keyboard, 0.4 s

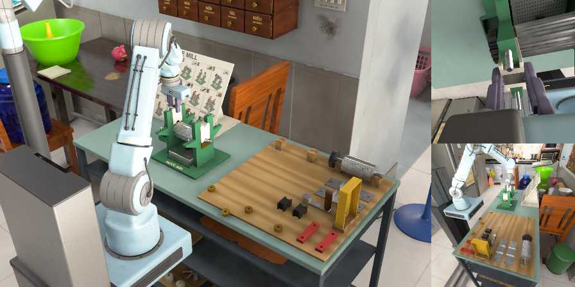R -175 769 1534, -1 100 0, 75 0 -66, 24. Base. Camera 955, -1 52 86, 100 3 0

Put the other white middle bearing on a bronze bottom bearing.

> a1 f22 x24
